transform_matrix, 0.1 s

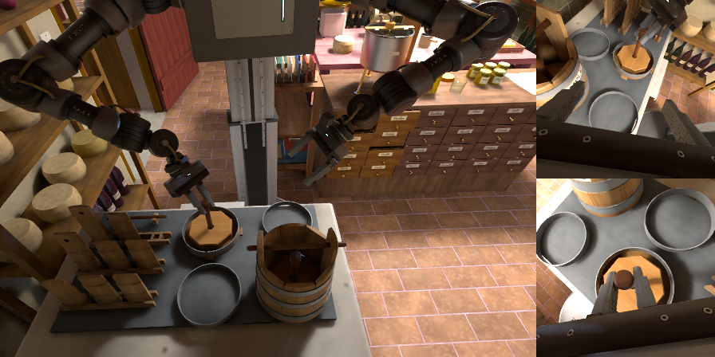R 422 -190 147, 43 41 -80, 69 -73 -1, 22. L 414 76 255, 11 -76 -64, -99 -14 0, 110. Base. Camera 973 -92 774, -71 10 -70, 16 99 -1
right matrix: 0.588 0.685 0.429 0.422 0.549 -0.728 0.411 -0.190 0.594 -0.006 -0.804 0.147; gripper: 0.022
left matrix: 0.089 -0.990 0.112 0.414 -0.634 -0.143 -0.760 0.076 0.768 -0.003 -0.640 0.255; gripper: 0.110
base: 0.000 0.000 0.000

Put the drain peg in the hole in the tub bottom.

right matrix: 0.597 0.687 0.415 0.421 0.556 -0.727 0.403 -0.192 0.579 -0.010 -0.816 0.125; gripper: 0.000
left matrix: 0.091 -0.990 0.111 0.416 -0.635 -0.143 -0.759 0.075 0.767 -0.001 -0.641 0.255
